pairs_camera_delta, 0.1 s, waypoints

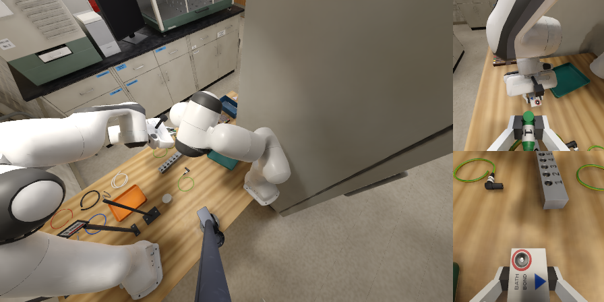R -192 -40 1033, -48 81 35, -74 -59 34, 40. L -297 -108 833, 71 -15 69, 56 71 -42, 13. Camera 897, 0 -50 -86

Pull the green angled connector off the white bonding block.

R: position x=+0 y=+3 z=+4 rotation rx=-0.4 ry=+0.3 rz=+0.5 grip=-10 | L: position x=+0 y=+1 z=+0 rotation rx=+0.2 ry=-0.2 rz=-0.1 grip=-13
